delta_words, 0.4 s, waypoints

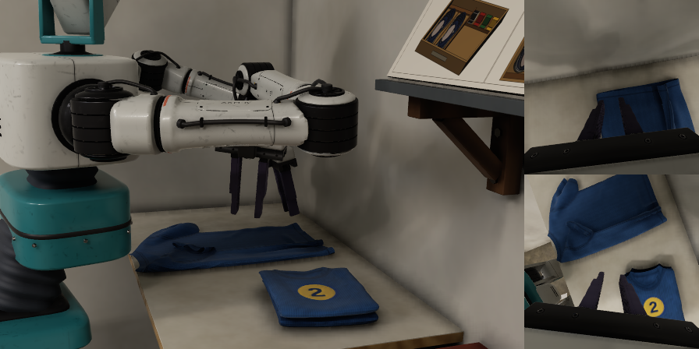R -25 334 1221, -6 98 18, 98 10 -19, 35. L 79 425 1565, 25 97 7, 29 0 -96, 33. Base. Camera 489, 0 21 98, 100 -2 0

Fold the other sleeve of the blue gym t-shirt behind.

R right 57 up 3 near 65 tipaway 1 ccw 27 tipright 6 open 4 L left 4 down 15 away 14 tipaway 0 B500500500
